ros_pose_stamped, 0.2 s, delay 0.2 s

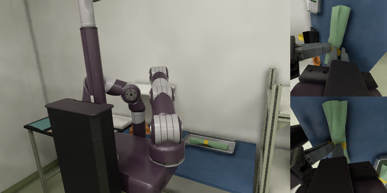R 412 31 868, -8 0 -100, 100 0 -8, 0. L 376 32 847, 76 1 -65, -65 -1 -76, 14. Base. Camera -503 -461 1480, 82 51 -27, 51 -86 -6
right_pose: {position: {x: 0.4117, y: 0.0306, z: 0.8682}, orientation: {x: -0.706, y: -0.707, z: 0.027, w: 0.028}}
right_gripper: {position: 0.0000}
left_pose: {position: {x: 0.3762, y: 0.0318, z: 0.8469}, orientation: {x: -0.648, y: 0.637, z: -0.296, w: 0.296}}
left_gripper: {position: 0.0143}
base: {forward: 0.0000, left: 0.0000, turn_left: 0.000}

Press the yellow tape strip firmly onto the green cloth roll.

right_pose: {position: {x: 0.4114, y: 0.0303, z: 0.8645}, orientation: {x: -0.706, y: -0.707, z: 0.028, w: 0.028}}
right_gripper: {position: 0.0003}
left_pose: {position: {x: 0.3700, y: 0.0324, z: 0.8511}, orientation: {x: -0.652, y: 0.642, z: -0.284, w: 0.286}}
left_gripper: {position: 0.0173}
base: {forward: 0.0000, left: 0.0001, turn_left: 0.000}
